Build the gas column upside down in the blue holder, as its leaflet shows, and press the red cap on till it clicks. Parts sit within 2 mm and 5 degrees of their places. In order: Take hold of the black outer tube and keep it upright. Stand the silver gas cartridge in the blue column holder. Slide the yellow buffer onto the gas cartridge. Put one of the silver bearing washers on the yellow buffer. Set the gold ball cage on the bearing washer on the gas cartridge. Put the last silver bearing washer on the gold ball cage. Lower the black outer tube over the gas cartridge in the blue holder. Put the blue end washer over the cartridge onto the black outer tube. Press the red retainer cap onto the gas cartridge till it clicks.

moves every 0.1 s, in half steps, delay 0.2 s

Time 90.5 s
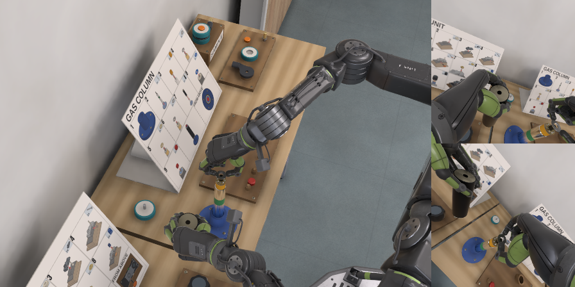C551 R514800467500600500400500504011t518528607i518563609m507544565r490542558l478542552e593752521 L495796433492553584600500509023t515474624i523439624m505432625r490456556l478458551e565762332

R503510502
R504510501e496498495
R503508500e500498497
R503506500 Lt499477493m500516492
hold
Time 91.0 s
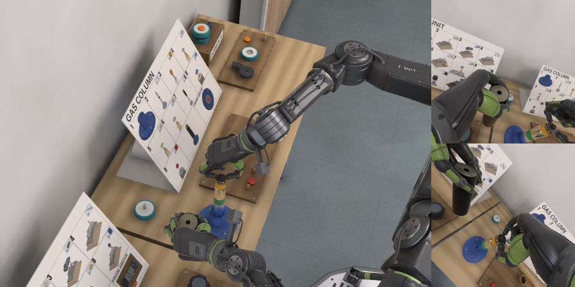C551 R514803467500600500400500505011t518528607i518563609m507544565r490542558l478542552e593753521 L495796433492553584600500509023t515474624i523439624m505432625r490456556l478458551e565762332

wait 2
Rt499501499i500497498
Rt500499500i500499500
Rt500498500i500502500
Rt500495500i500505500
Rt499490501i499512500m500500502r500500502l500500502
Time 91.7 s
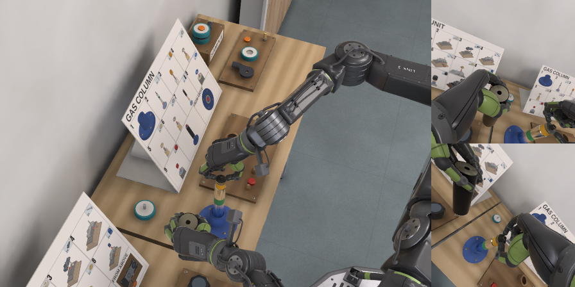C551 R514804467500600500400500504011t517528607i518563609m507544565r490542558l478542552e593754521 L495796433492553584600500509023t515474624i523439624m506432625r490456556l478458551e565762332

Rt499491500i499511499m500499506r500499505l500498504
Rm500499507r500500504l500499503
Ri499503499m500500506r500500503l501498504
Rm500500504r500500502
Rr500500502l501499503
